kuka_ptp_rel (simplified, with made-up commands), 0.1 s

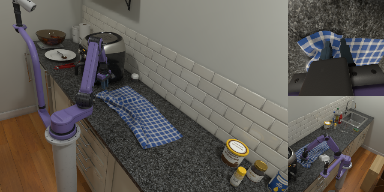R joints -14 -34 31 106 -8 35 -59, 419 321 58, 16 6 -99, 92 37 17, 22. Camera -245 -765 809, 60 60 -53, 77 -62 16

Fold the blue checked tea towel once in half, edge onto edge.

PTP_REL {A1 0.24, A2 0.16, A3 -0.33, A4 -0.19, A5 0.53, A6 1.01, A7 -0.63}
